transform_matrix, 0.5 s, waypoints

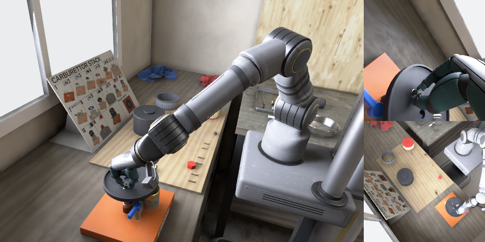R 440 344 967, 0 -17 -98, 100 -2 0, 2, tips 13 29 104, 13 50 105, 5 38 53. Base. Camera 209 779 1430, 21 -84 -49, -95 -29 9
matrix: 0.016 1.000 -0.004 0.440 0.985 -0.017 -0.173 0.344 -0.173 -0.002 -0.985 0.967; gripper: 0.002; thumb: 0.013 0.029 0.104; index: 0.013 0.050 0.105; middle: 0.005 0.038 0.053
base: 0.000 0.000 0.000

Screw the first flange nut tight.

matrix: 0.309 0.950 -0.056 0.441 0.935 -0.314 -0.165 0.345 -0.174 -0.001 -0.985 0.967; gripper: 0.000; thumb: 0.015 0.040 0.101; index: 0.014 0.041 0.102
base: 0.000 0.000 0.001
